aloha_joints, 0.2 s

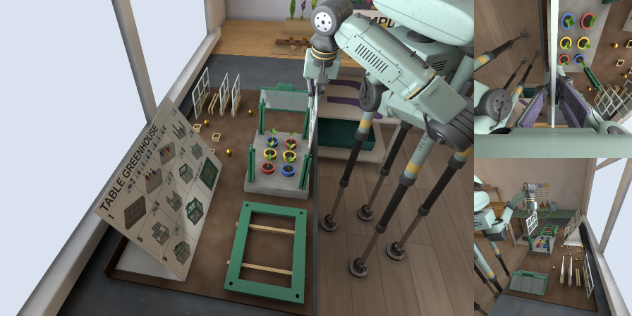R joints -76 108 48 118 -138 -110 59, 503 31 280, -8 -15 -99, 86 -50 0, 3. Torso joints 618. Base. Camera 939 649 750, -22 -69 -69, -94 33 -2
[-1.335, 1.885, 0.835, 2.057, -2.415, -1.919, 1.035, 0.03, 0.618, 0.000, 0.000, 0.000]

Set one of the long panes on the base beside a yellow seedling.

[-1.353, 1.883, 0.856, 2.082, -2.407, -1.891, 1.051, 0.00, 0.619, 0.000, 0.000, 0.000]
